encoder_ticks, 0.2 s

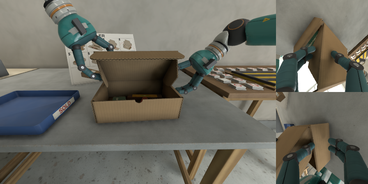R joints 70 57 -51 78 -67 68 -67, 553 -143 70, -2 68 -74, 2 -73 -68, 35, tips 0 -28 146, 12 24 147, -12 24 147. L joints 86 65 -63 103 -82 62 7, 516 103 139, 12 -47 -87, 65 -63 43, 44, tips 0 32 145, 12 -25 145, -12 -33 147. Torso joints 447. Base. Head 0 26. Camera 196 0 219, 90 0 -44, 0 -100 0
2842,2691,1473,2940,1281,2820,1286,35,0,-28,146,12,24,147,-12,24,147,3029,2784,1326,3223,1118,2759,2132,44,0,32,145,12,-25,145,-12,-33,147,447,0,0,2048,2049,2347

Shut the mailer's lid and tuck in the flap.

2844,2683,1459,2933,1264,2820,1292,20,0,-16,144,12,24,147,-12,25,147,3042,2781,1317,3226,1105,2774,2142,32,0,31,145,12,-28,146,-12,-31,147,446,0,0,2048,2047,2347
